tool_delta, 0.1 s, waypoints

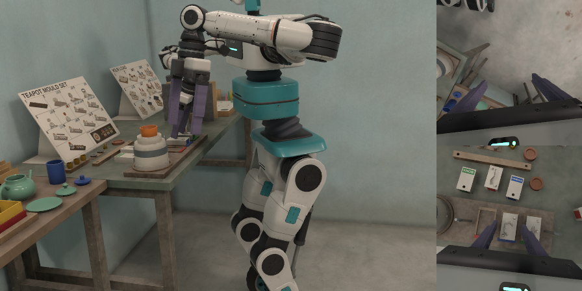R -181 430 1642, -33 94 9, 27 0 96, 67. L -103 263 1079, -18 98 -10, 49 0 -87, 128. Base. Camera 496, -2 29 96, 100 6 0

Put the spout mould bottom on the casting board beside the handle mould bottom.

R527492485501499499501 L500500500501500500500 B500500500
